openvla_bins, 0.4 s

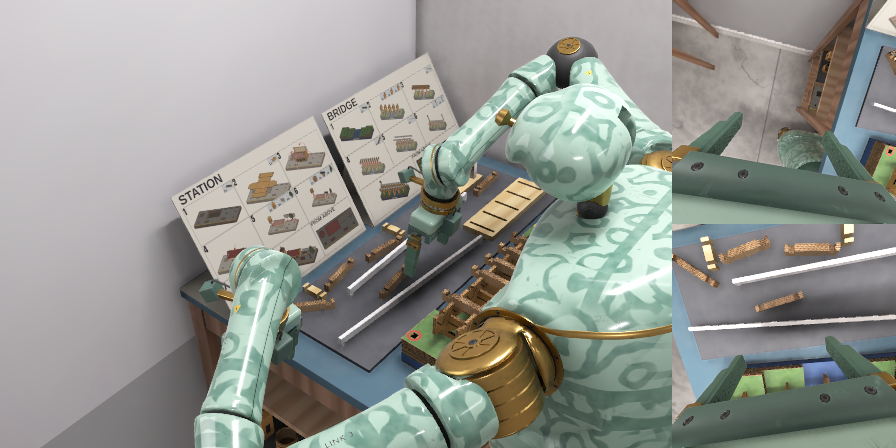R 173 55 1459, -9 75 65, 60 -49 64, 110. L -112 219 1126, -10 72 69, 66 -47 59, 110. Base. Camera 1037, -5 -81 -59

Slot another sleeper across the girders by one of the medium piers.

91 145 177 145 106 139 255 128 128 128 128 128 128 255 128 128 128
